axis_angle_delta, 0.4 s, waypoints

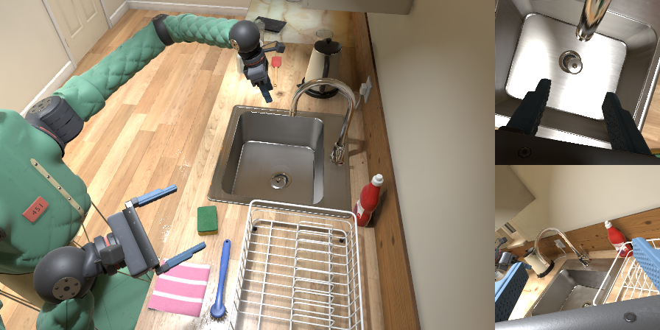R 648 -141 605, 74 67 -7, 60 -71 -37, 110. L 743 448 464, 37 3 -93, 7 -100 0, 55. Camera 819 -439 1130, -11 64 -76, 99 16 -1

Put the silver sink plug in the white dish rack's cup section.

right position: 0.1 0.0 -0.1
left position: -3.5 -0.8 -9.2; rotation: -0.07 0.32 0.94 4.7
